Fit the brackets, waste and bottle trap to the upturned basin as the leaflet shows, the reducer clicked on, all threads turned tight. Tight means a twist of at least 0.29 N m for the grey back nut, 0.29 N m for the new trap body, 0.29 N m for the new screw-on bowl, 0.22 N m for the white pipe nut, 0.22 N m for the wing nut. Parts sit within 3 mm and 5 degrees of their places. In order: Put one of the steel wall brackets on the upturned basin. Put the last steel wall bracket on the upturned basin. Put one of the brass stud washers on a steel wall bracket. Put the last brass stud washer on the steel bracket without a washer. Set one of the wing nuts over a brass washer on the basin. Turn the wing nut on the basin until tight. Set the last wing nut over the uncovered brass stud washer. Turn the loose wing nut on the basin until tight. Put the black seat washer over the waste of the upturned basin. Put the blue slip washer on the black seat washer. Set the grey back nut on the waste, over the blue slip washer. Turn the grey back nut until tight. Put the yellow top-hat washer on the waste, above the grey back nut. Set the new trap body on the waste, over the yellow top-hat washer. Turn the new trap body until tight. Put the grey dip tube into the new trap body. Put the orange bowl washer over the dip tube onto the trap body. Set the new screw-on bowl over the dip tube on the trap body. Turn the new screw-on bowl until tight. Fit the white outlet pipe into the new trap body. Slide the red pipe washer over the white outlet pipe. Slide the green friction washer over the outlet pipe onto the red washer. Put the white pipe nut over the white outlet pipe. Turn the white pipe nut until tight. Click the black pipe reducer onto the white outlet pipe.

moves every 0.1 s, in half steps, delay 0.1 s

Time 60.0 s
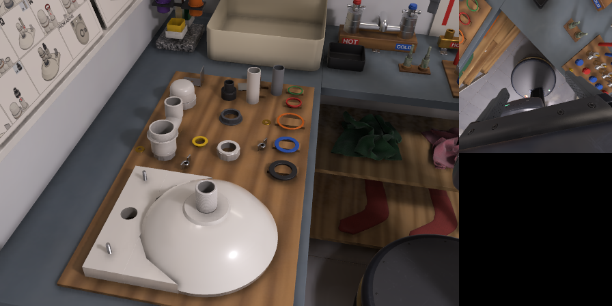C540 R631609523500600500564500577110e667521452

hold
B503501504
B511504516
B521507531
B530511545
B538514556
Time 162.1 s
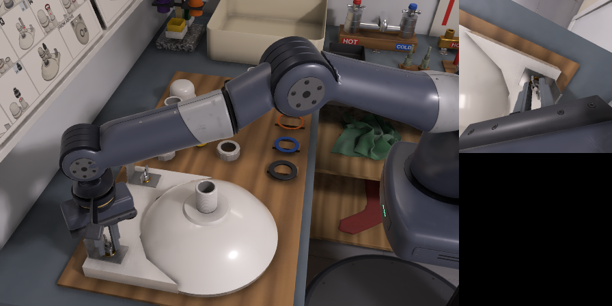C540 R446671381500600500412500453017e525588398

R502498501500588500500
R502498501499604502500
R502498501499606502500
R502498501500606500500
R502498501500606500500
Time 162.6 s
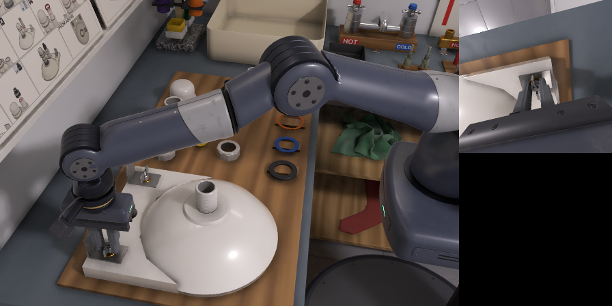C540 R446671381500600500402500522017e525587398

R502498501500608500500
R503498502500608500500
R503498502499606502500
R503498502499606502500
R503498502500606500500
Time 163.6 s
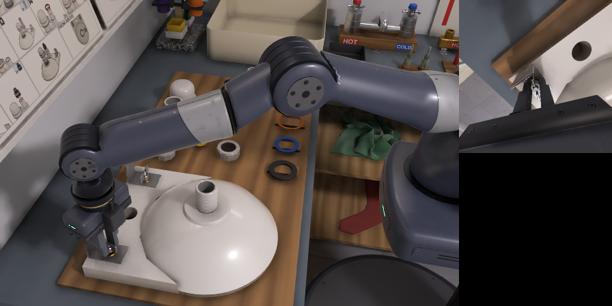C540 R445671381500600500568500573017e525588399

R503498499499606502500
R503498499499606502500
R503498499499608502500
R503498499499606502500
R503498499499606502500
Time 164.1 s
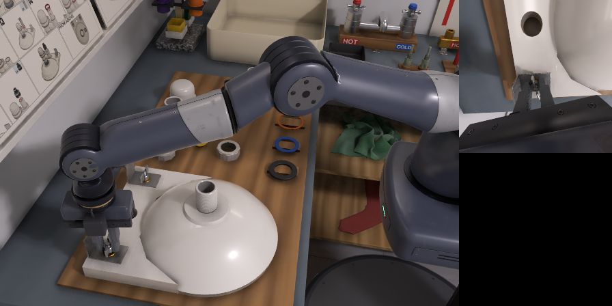C540 R446671381500600500600500493017e525587399

R503498499499606502500
R503498499499606502500
R503498499499598502510
R503498499500562500508
R502498501
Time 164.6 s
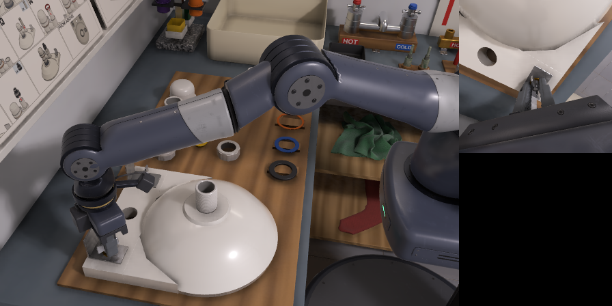C540 R446671381500600500545500411026e525587398

hold
R501498503499500502500
hold
hold
hold
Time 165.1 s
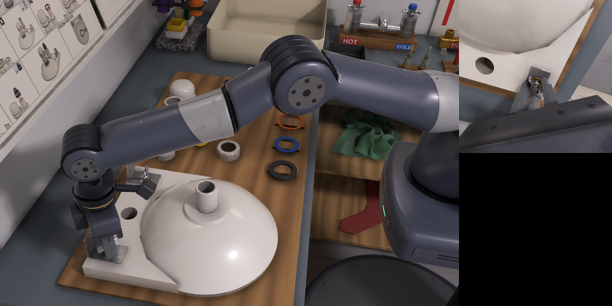C540 R446671381500600500541500409025e525587399

R502476501
R502458501500492500503
R502466501500454500500
R502488501500414500500
R502498501500394500500
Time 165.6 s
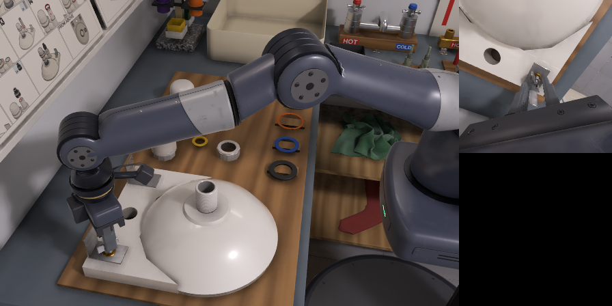C540 R446665381500600500562500421028e526584399

R502498501500392500500
R502498501500390500500
R502498501500388500500
R502498501500392500500
R502498501500390500500
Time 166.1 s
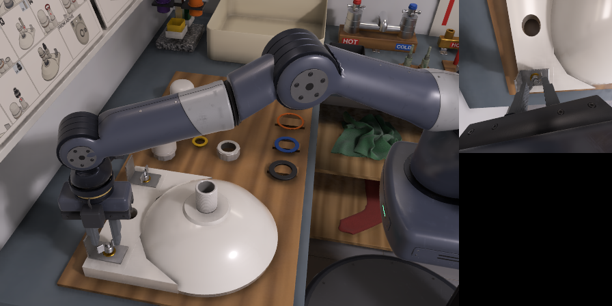C540 R446665381500600500599500512028e526584399

R502498501500390500500
R503498502500392500500
R503498502500390500500
R502498501500390500500
R502498501500390500500
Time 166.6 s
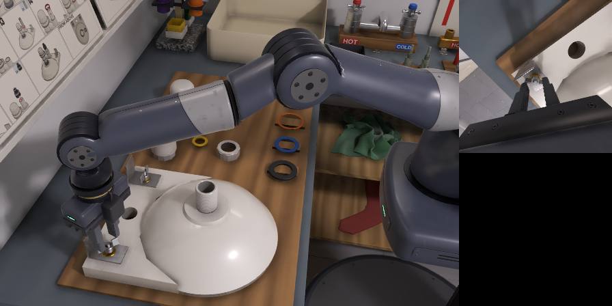C540 R446665381500600499541501591028e526584399

R502498501500392500500
R502496501502390501500
R503498502502390501500
R503498502500392500500
R502498501501390498500
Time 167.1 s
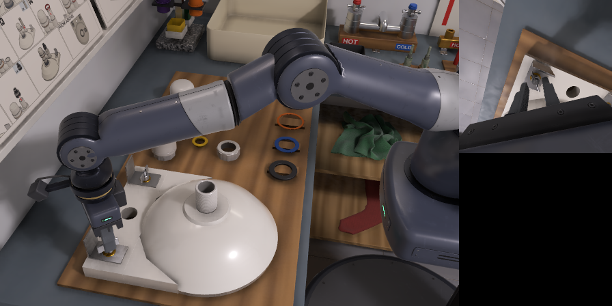C540 R446665381500600500435500576028e526584399

R502498501500388500500
R502498501500390500500
R503496502500392500500
R502498501500390500500
R502498501500392500500
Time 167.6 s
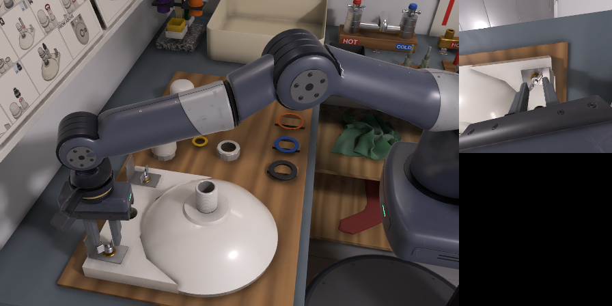C540 R446665381500600500400500493028e526585399

R502498501500390500500
R502498501500390500500
R502498501500392500500
R503498502500392500500
R503498502500398500500
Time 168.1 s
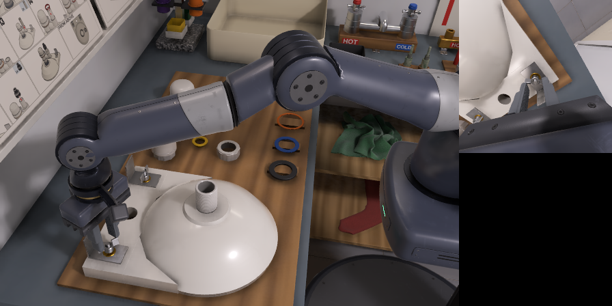C540 R446665381500600500463500407028e526585399

R502506501500434500500
R502512501500484500485
R502508501500542500500
R502502501499586502500
R502500501499608502500
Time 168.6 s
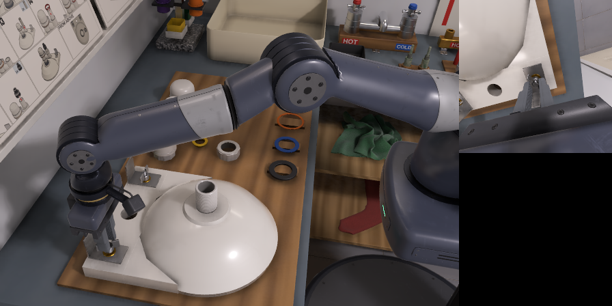C540 R446667381500600500469500405014e526586399

R502500501500610500500
R502500501500608500497
R502498501500608500500
R503498499499612502500
R503498499499612502500
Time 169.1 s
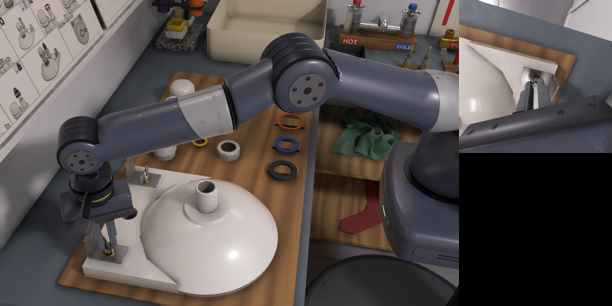C540 R446667381500600500403500477011e526586399

R502498501500608500500
R502498501500608500500
R502498501500610500500
R502498501499612502500
R502498501499610502500
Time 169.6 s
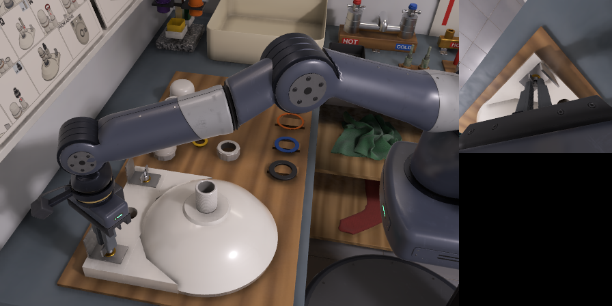C540 R446668381500600500438500579011e526586398

R503498502500610500500
R503498502500610500500
R503498502499610502500
R502498501499608502500
R503498499498608499500
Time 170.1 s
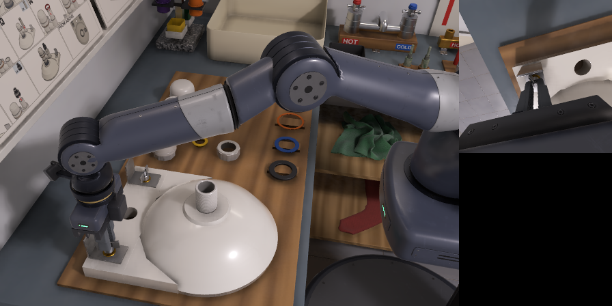C540 R446668381500600500526500597011e526585398

R503498499498610499500
R502498501499610502500
R502498501499612502500
R502498501500610500500
R502498501500610500500
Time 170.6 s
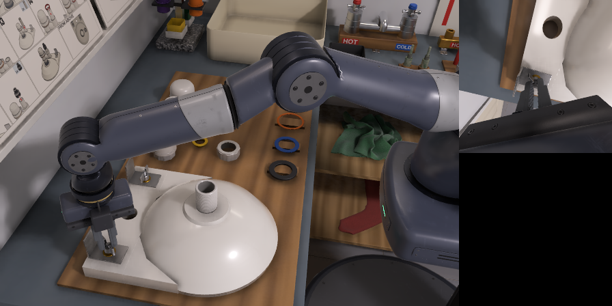C540 R446668381500600500599500517011e526586399

R502498501499610502500
R502498501499610502500
R502498501500610500500
R502498501500610500500
R502498501499602502500
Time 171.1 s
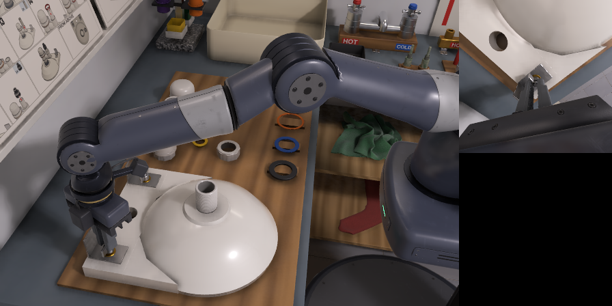C540 R446668381500600500573500432011e526586399

R502498501499566502500
R502498501500524500500
hold
hold
R502490501
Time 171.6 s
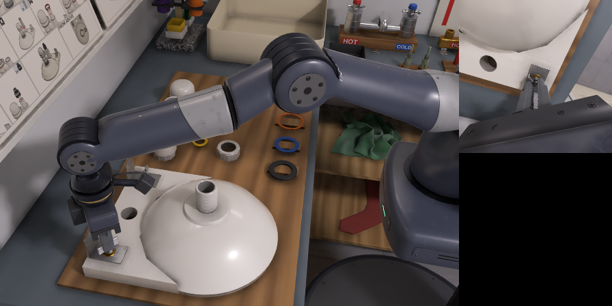C540 R446668381500600500541500409011e526586399

R503484502500492500518
R503486502500454500500
R502494501500412500500
R502496501500392500500
R502498501500388500500
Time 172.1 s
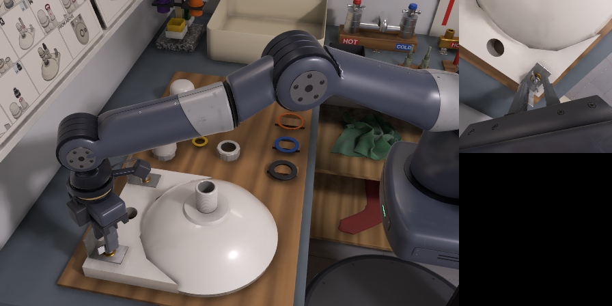C540 R446666381500600500583500444029e526585399

R502498501500390500500
R502498501500388500500
R503498502500390500500
R503498502500388500500
R502496501500388500500
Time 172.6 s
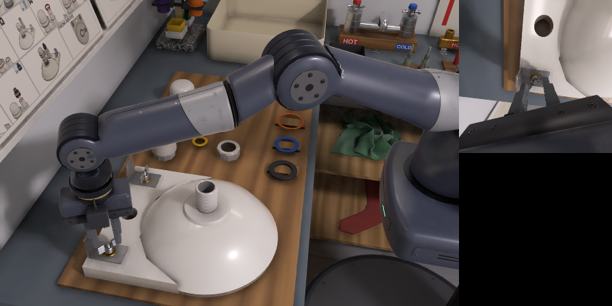C540 R446666381500600500594500533029e526585399

R502496501500388500500
R502498501500388500500
R502498501500390500500
R502498501500390500500
R502498501501388498500
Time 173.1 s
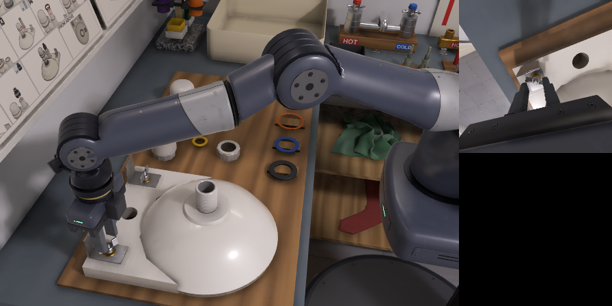C540 R446666381500600500518500598029e526585399

R502498501501388498500
R503498502500388500500
R503498502500388500500
R502498501500388500500
R502498501500390500500
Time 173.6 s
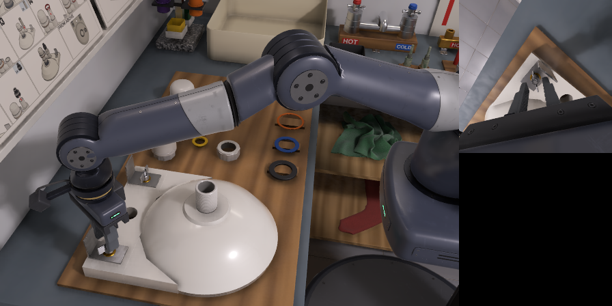C540 R446666381500600500423500564029e526585399

R503498502500390500500
R503498502500388500500
R502498501500388500500
R502496501500390500500
R502498501500390500500
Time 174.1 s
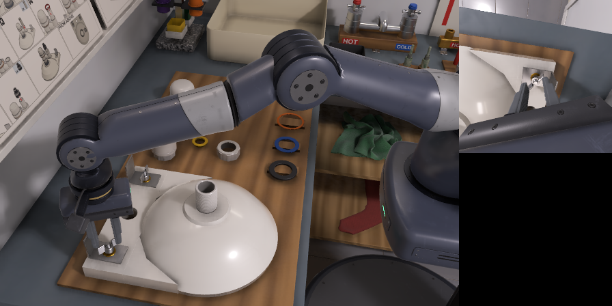C540 R446666381500600500410500457029e526585399

R502498501500388500500
R502498501500390500500
R502498501500388500500
R503500502500396500500
R503506502500434500500
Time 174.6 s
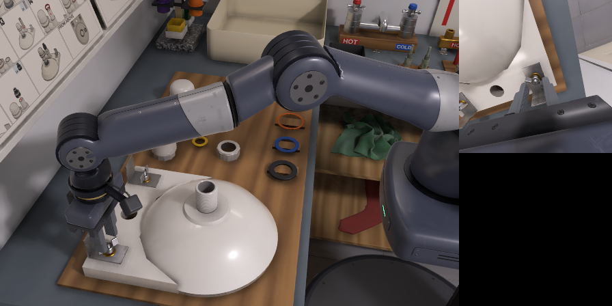C540 R446666381500600500481500402029e526585399

R502510501500484500484
R502508501499544502500
R502502501499588502500
R502500501500608500500
R502498501500612500497
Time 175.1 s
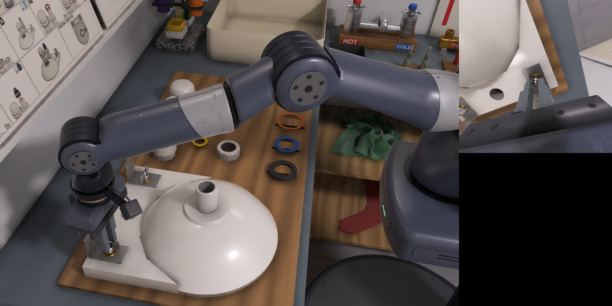C540 R446668381500600500448500414013e526586399

R502498501500612500500
R502498501499612502500
R502498501499612502500
R502498501500610500500
R502498501500612500500
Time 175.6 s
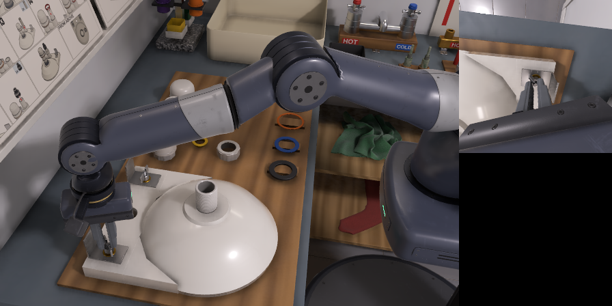C540 R446668381500600500400500502011e526586399

R502498501500612500503
R502498501499610502500
R503500502499612502500
R503498502500612500497
R503498502500610500500
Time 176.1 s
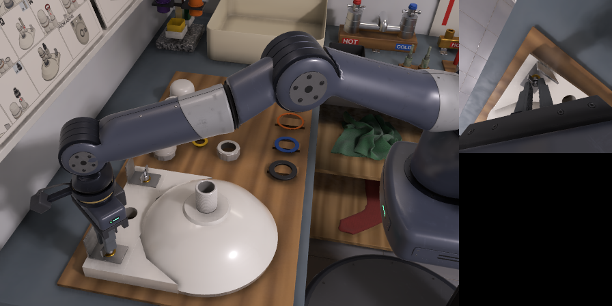C540 R446668381500600500443500582014e526585399

R502498501500612500494
R502498501499612502500
R502498501499610502505
R502498501499612502500
R502498501500612500500
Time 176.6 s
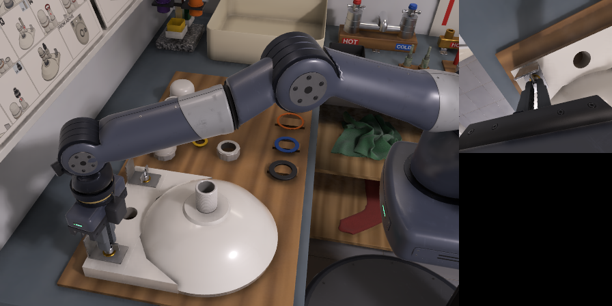C540 R446668381500600500552500586013e526586398

R502498501500612500500
R502498501499610502500
R502498501499610502500
R502498501499612502500
R502498501499612502500
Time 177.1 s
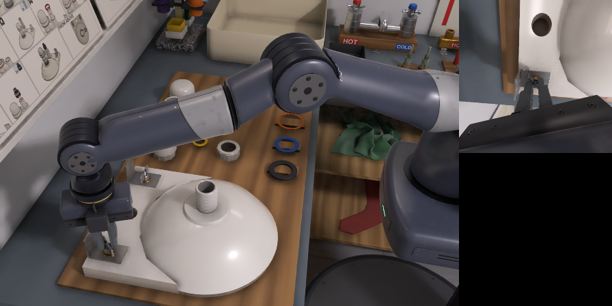C540 R446668381500600500600500498013e526586398

R502498501499612502500
R502498501500610500500
R502498501500610500500
R502498501499604502500
R502498501499564502500
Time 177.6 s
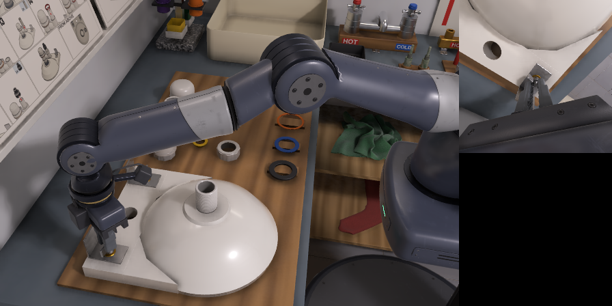C540 R446668381500600500558500418013e526586398

hold
R502498501500504500500
hold
hold
R502490501
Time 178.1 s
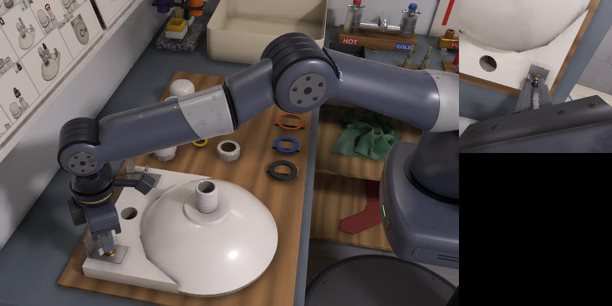C540 R446668381500600500541500409013e526586399

R502484501500492500520
R502486501500454500500
R503494502500412500500
R503498502500392500500
R502498501500390500500
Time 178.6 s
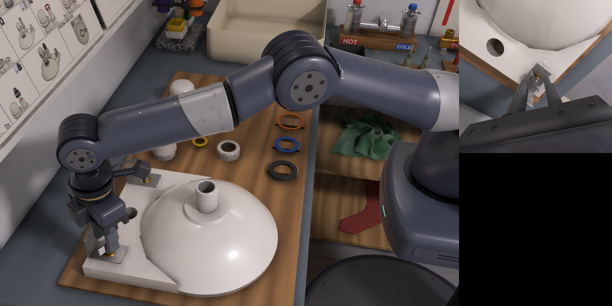C540 R446666381500600500583500444033e526585399

R502498501500390500500
R502498501500390500500
R502496501500388500500
R502496501500388500500
R503498502500388500500
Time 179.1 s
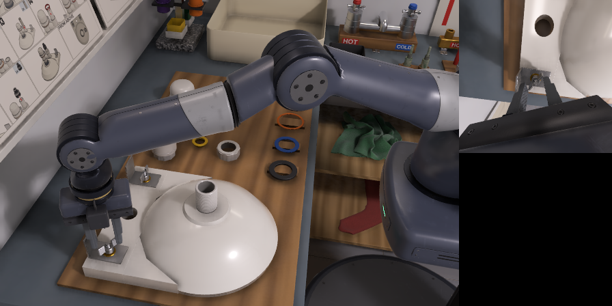C540 R446666381500600500590500543033e526585399

R503498502500388500500
R502498501500388500500
R502498501501388498500
R502498501501390498500
R502498501500388500500
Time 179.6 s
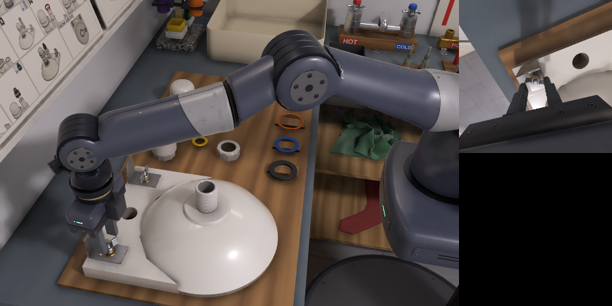C540 R446666381500600500508500600033e526585399

R503498502500388500500
R503498502500388500500
R502498501500390500500
R502498501500390500500
R502498501500388500500
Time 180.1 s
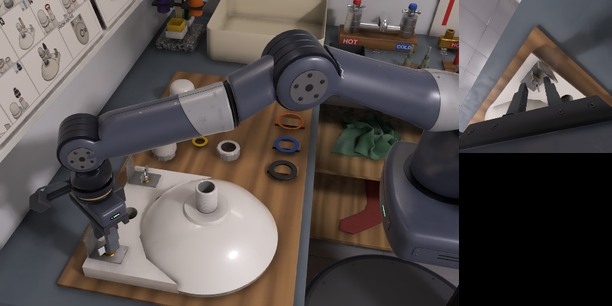C540 R446666381500600500418500557033e526585399

R502498501500388500500
R502498501500388500500
R502498501500390500500
R503498502500390500500
R503498502500388500500
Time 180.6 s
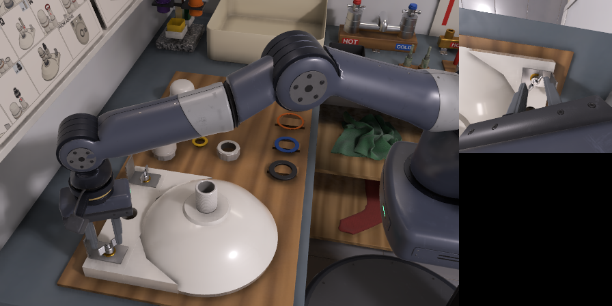C540 R446666381500600500406500466033e526585399

R502496501500390500500
R502496501500390500500
R502498501500388500500
R502500501500396500500
R502506501500436500500
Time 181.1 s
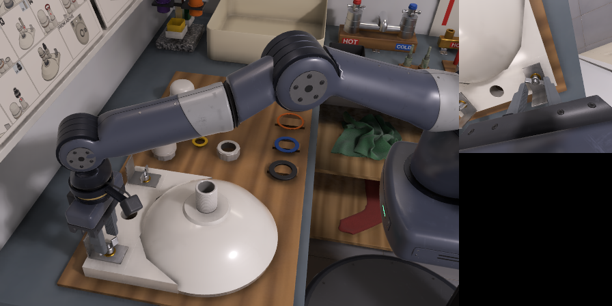C540 R446666381500600500481500402033e526585399

R503512502500484500480
R503508502499542502500
R502502501499588502500
R502498501500608500500
R502498501500610500500
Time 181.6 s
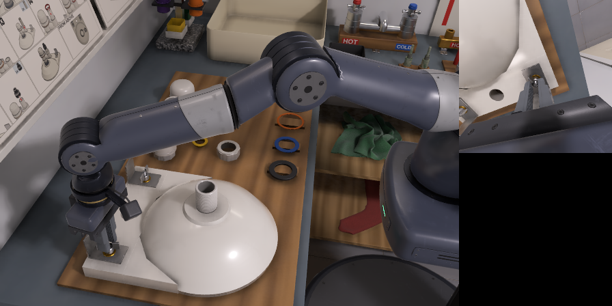C540 R446668381500600500458500409013e526586399

R502498501500612500497
R502498501500612500500
R502498501500612500500
R502498501499612502500
R502498501499612502500
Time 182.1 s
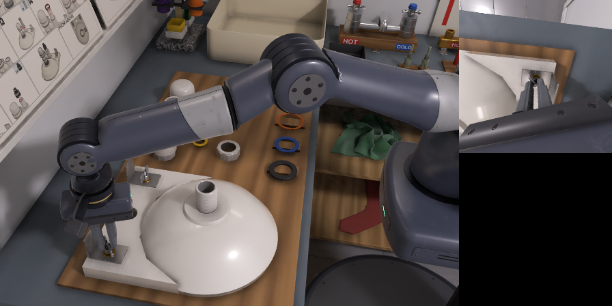C540 R446668381500600500400500491011e526586399

R502498501500612500500
R502498501500612500503
R502498501500612500500
R503498502500610500500
R503498502500612500497
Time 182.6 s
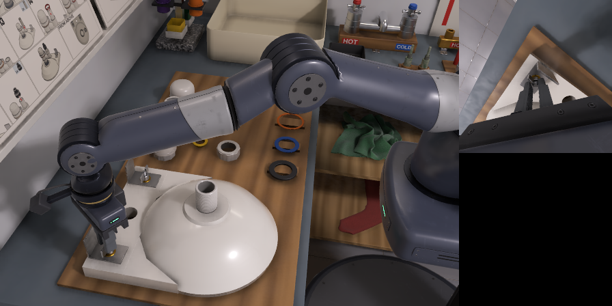C540 R446668381500600500443500582014e526586398

R503498502499612502500
R502498501499612502500
R502498501500610500500
R502498501500610500500
R502498501499612502500
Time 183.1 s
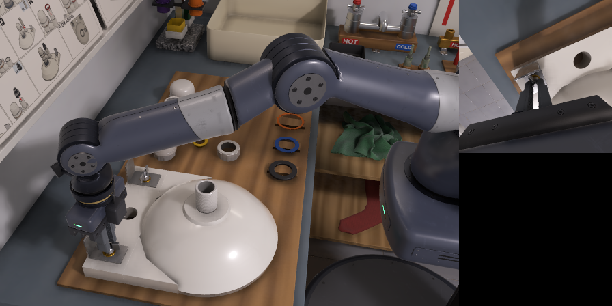C540 R446668381500600500542500591011e526586398

R502498501499610502500
R502498501499612502500
R502498501500612500500
R502498501500612500500
R502498501499612502500
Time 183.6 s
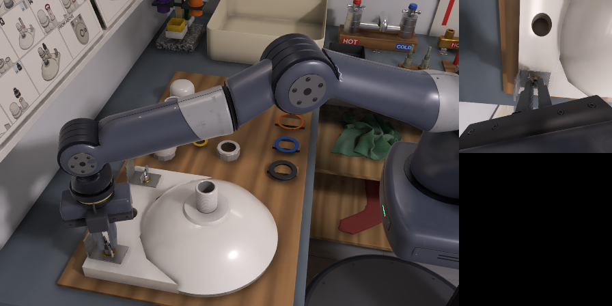C540 R446668381500600500600500498011e525587398

R502498501499612502500
R502498501499610502500
R502498501499612502500
R502498501500604500500
R502498501500564500500
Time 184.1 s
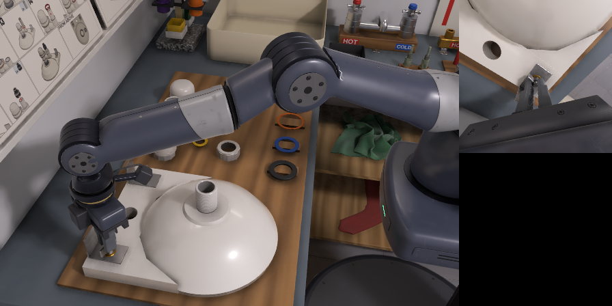C540 R446668381500600500558500418011e526586399

R502498501500524500500
hold
hold
R502490501
R502484501499492502513
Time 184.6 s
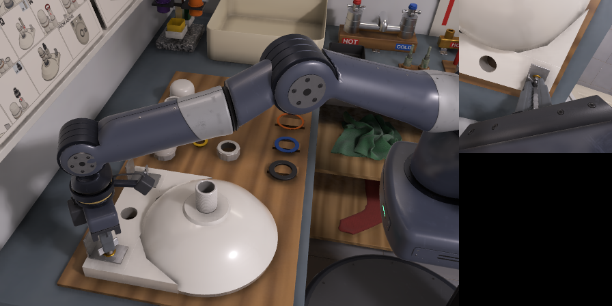C540 R446668381500600500541500409011e526586399

R502486501499456502500
R503494502500418500500
R503498502500400500500
R502498501500396500500
R502498501500394500500
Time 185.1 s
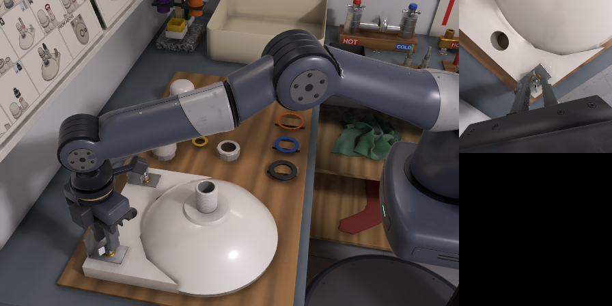C540 R446666381500600500591500458024e526585399

R502498501500396500500
R502496501500398500500
R502496501500396500500
R503498502500396500500
R503498502500396500500
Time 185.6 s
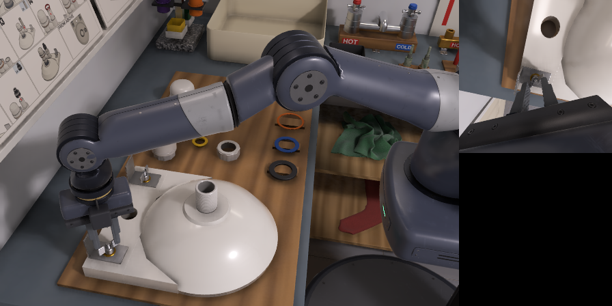C540 R446666381500600500586500552024e526585399

R502498501500396500500
R502498501500396500500
R502498501500394500500
R502498501500396500500
R502498501500396500500
